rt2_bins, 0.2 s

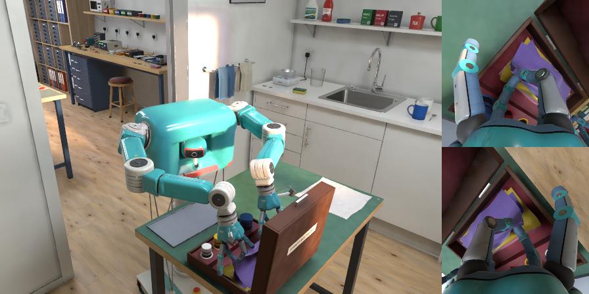R 664 -213 82, 30 7 -95, -93 -21 -31, 1, tips 0 -10 121, 75 0 122, 0 5 119, -83 0 119. L 606 -3 87, 30 7 -95, 93 22 31, 0, tips 0 14 122, 76 0 122, 0 0 120, -76 0 122. Base. Camera 1324 -772 847, -73 54 -41, 59 81 2

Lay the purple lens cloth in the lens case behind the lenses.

0 123 127 121 127 133 128 255 128 128 128 128 128 128 128 128 128 128 128 128 123 127 121 127 134 128 255 128 128 128 128 128 128 128 128 128 128 128 128 128 128 128
